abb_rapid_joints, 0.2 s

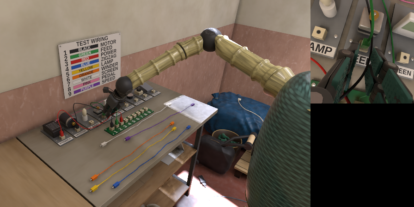R joints 105 30 55 90 -110 -54 82, 931 -160 63, 50 -11 -86, -19 -98 1, 21. Torso joints 680. Base. Camera 239 750 773, 36 -79 -50, -89 -46 7
MoveAbsJ [105.2,30.3,55.0,90.4,-110.3,-54.5,82.0], vmax, fine, tool0;
g_MoveTo 21.0;
Set_torso [679.9];
Set_base [0.0,0.0,0.0];

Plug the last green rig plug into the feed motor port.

MoveAbsJ [108.5,30.8,56.0,92.3,-103.7,-58.8,74.5], vmax, fine, tool0;
g_MoveTo 25.0;
Set_base [-0.2,0.0,0.0];
